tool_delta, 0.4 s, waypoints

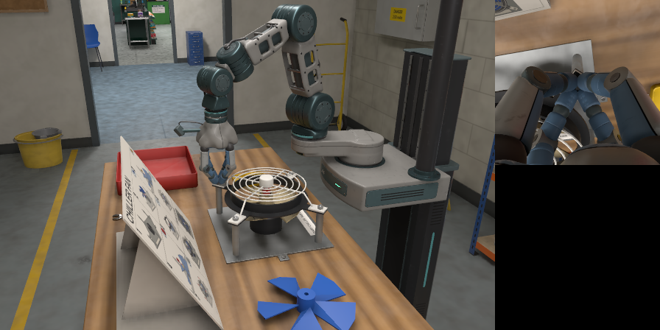R -83 479 1081, 0 100 1, 65 -1 76, 6, tips 0 -13 158, 13 0 158, 0 13 158, -13 0 158. Base. Camera 597, 0 38 92, 100 1 0

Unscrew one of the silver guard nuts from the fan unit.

R500500504501500426498t500500500i499500500m500498500r501500500 B500500501
